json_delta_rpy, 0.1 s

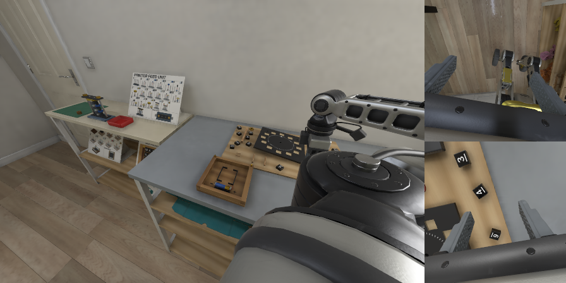R 84 -561 91, -13 -2 -99, -25 97 1, 68. L 360 279 317, 0 0 -100, 0 -100 0, 110. Base. Head -49 34. Camera 98 -66 428, 54 -62 -57, -75 -66 0

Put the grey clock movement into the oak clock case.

{"right": {"position": {"x": -19.4, "y": -23.0, "z": 0.8}, "rotation": {"roll": -0.4, "pitch": 1.1, "yaw": -0.5}}}
